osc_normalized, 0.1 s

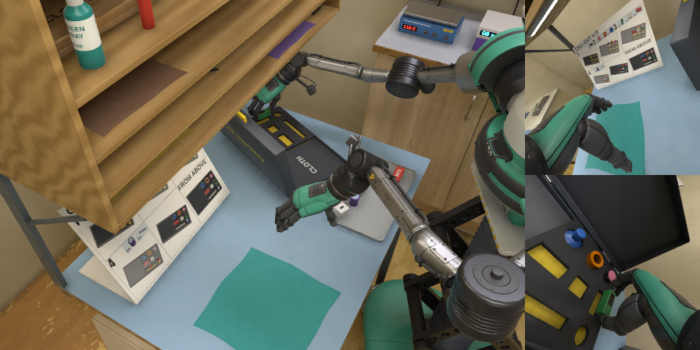R 634 -488 871, 22 -26 -94, 77 64 0, 44, tips 15 18 124, 24 77 125, 6 77 125, -10 43 56, -22 42 51. L 489 99 1021, 0 0 -100, -100 0 0, 96, tips 15 12 123, 21 -106 124, 4 -106 125, -13 -107 122, -28 -104 102. Base. Camera 536 775 1846, 6 -70 -71, -100 -8 0

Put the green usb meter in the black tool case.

[-0.002, 0.005, -0.014, 0.000, 0.000, 0.000, 0.39, 0.000, 0.000, 0.000, 0.000, 0.000, 0.000, 0.000, 0.000, 0.000, 0.000, 0.000, 0.000, 0.000, 0.000, 0.000, 0.000, 0.000, 0.000, 0.000, 0.000, 0.000, -1.00, 0.000, 0.000, 0.000, 0.000, 0.000, 0.000, 0.000, 0.000, 0.000, 0.000, 0.000, 0.000, 0.000, 0.000, 0.000, 0.000, 0.000, 0.000]
